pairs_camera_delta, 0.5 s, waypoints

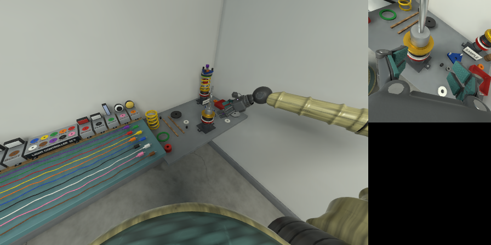R 244 -80 785, -64 25 73, 49 -59 64, 99. Base. Camera 1342, 0 -74 -67

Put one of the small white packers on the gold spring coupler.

position x=+94 y=+0 z=+73 rotation rx=-3.6 ry=+13.6 rz=+6.4 | base forward=+0 left=+0 turn_left=+0.0
